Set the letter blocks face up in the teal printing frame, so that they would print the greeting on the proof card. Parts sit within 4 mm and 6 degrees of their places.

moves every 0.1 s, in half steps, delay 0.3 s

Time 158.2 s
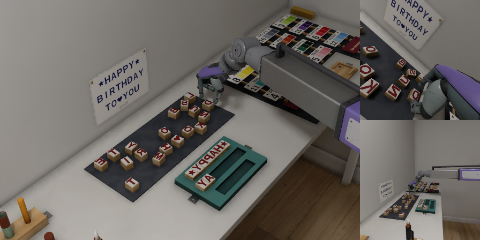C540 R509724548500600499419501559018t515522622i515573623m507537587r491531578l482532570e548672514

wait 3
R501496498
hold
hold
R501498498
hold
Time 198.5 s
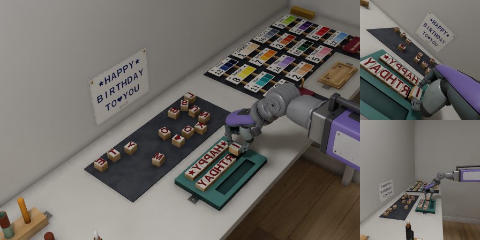C540 R526722490500600500423500564008t515526622i516566623m507533570r492529565l483531556e567670456

hold
R500500500t502512497
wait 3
R503510502
R503520502
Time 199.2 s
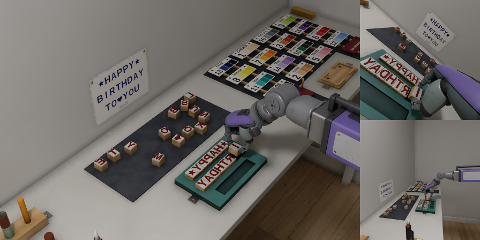C540 R526722490500600500423500564008t516526622i516566623m507533570r492529565l483531556e567670456

R503524502
R500520500
R500516500
R500512497
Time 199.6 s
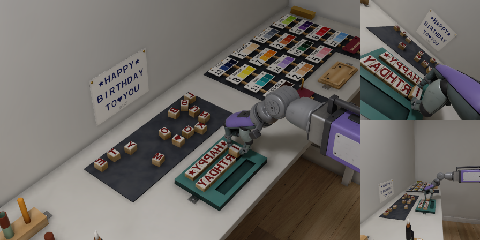C540 R526725490500600500423500564008t516526622i516566623m507533570r492529565l483531556e567673457

R501508498
hold
hold
hold
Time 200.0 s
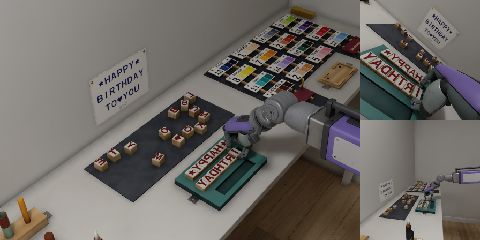C540 R526728490500600500423500564008t516526622i516566623m507533570r492529565l483531556e566675457

R501502498t501509497i501492498
R500506497t500503499i500497499r500500499l501500500
Rt500499500i500501500r500500501l501500500
Rr499500500l500500501
Rt500498500r500500499l500500501
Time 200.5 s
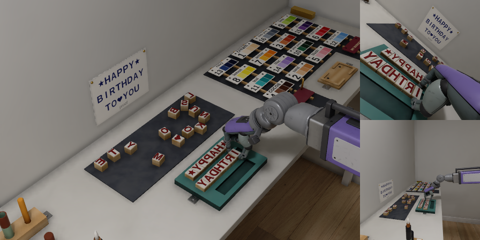C540 R525729490500600500423500564009t516526622i516567623m507533570r492529565l483531556e566676456

Ri500500501r500500499
R504500498t500496500i500502500
R505500496t501494500i500504500
R507498497t501494501i500503500
R504496498t501494501
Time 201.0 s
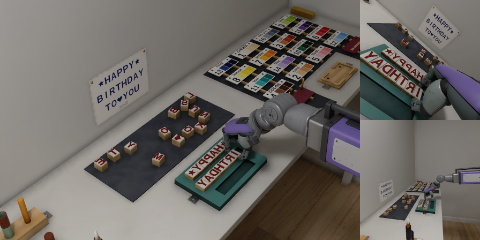C540 R525729489500600500423500564011t515525621i516569623m507533570r492529565l483531557e566676456

R504486498m500500501r500500501
R502476501t500502500i500501500m500502505r500500504l500500502
R493464510500498500500t499503500m500501510r500499506l500500508
R482460521500496500500t499504500m500501506r500502508l500499508
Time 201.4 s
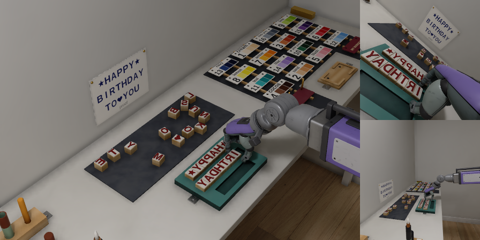C540 R526728489500600500423500564019t516518622i516572623m507533570r492529565l483531557e567675456

R463468545499494502500m499502509r500502507l499501510
R446484564499494502500i499500500m499502507r499502505
R431494581500492500500m500502507
R427498583500492500500m500501504r500501502l500501502
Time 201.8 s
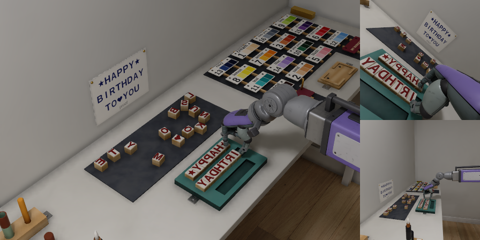C540 R523722493500600500422500563017t515522622i516573623m507534579r492530574l483530565e564670460

R425498586502490501500r500501501l500501502
R426498585502490501500
R426498585502490501500
R428498586502492501500
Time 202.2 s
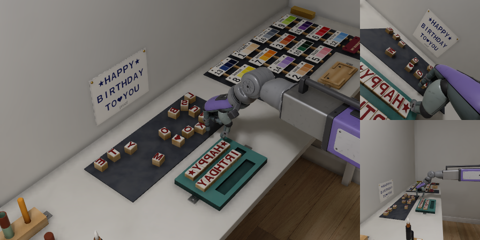C540 R509721509500600499419501558017t515522622i515573623m506536586r491531577l482532569e550670477

R428500586500492503500
R429500584502492501500
R436504575502492501500
R448508561502494501500
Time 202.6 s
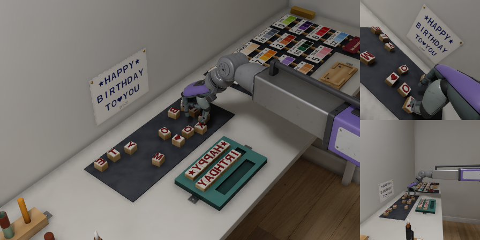C540 R494721525500600500415500553017t515522622i515573623m506536586r491531578l482532570e537670495

R466510540
R481510523
R493506510
R499502502500498500500
